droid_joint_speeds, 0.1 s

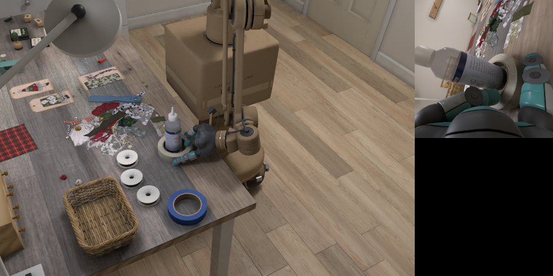R joints 23 75 161 -77 108 -86, 407 -378 52, -64 -74 -21, 13 16 -98, 94, tips 0 17 94, 69 40 120, -67 38 121. Torso joints 86. Camera 1290 -807 965, -63 38 -68, 48 88 3

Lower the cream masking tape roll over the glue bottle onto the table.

[-0.23, -0.22, -0.09, 0.01, 0.02, 0.00, 0.29, 0.000, 0.000, 0.000, 0.000, 0.000, 0.000, 0.000, 0.000, 0.000, 0.000]
